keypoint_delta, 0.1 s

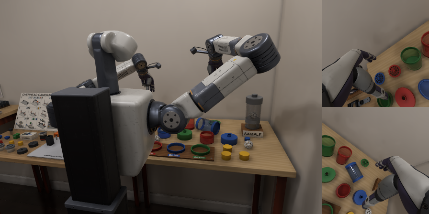R 253 237 1133, 0 100 0, 24 0 97, 96, tips 15 -12 123, 21 106 124, 4 106 125, -13 107 122, -28 104 102. L -83 316 1320, 0 100 0, -24 0 -97, 96, tips 15 9 124, 23 -102 126, 6 -104 126, -10 -40 66, -21 -39 60. Base. Camera 1391, -1 30 95, 100 5 0

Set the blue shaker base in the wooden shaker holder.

R500500500 L517533479499500500499500500t500500500i500498500m500501500r500500500l500500500
